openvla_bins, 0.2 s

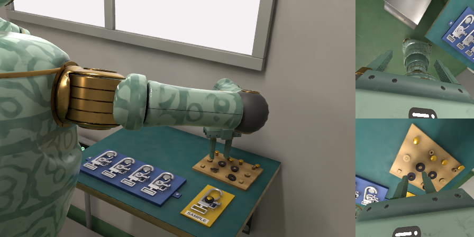R 133 115 1113, -7 90 42, 98 -3 21, 37. L -440 -16 987, -6 90 42, 98 14 -16, 110. Camera 629, 6 -90 -42

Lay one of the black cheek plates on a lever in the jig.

137 130 137 128 118 123 85 128 128 128 128 128 128 255
